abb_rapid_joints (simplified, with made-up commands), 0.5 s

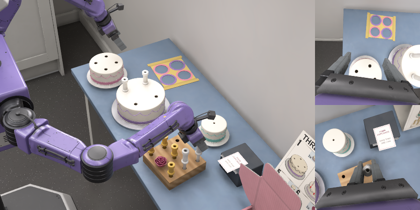R joints 89 62 88 82 57 75 6, 648 -407 133, 44 -3 -90, -6 -100 0, 25. L joints 148 -4 -4 101 33 -25 155, 609 238 183, 46 -7 -88, -15 -99 0, 94. Torso joints 665. Base. Camera -41 -1410 1474, 33 65 -69, 89 -45 1
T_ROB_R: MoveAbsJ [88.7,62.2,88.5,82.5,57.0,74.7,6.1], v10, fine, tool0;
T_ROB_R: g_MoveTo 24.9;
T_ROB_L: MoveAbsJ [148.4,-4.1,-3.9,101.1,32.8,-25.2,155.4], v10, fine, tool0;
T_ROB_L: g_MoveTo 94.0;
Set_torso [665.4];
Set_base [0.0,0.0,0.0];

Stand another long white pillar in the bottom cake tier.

T_ROB_R: MoveAbsJ [97.9,58.3,88.1,85.2,55.4,86.4,5.3], v200, fine, tool0;
T_ROB_R: g_MoveTo 0.1;
T_ROB_L: MoveAbsJ [148.3,-4.1,-3.9,101.0,32.8,-25.2,155.4], v10, fine, tool0;
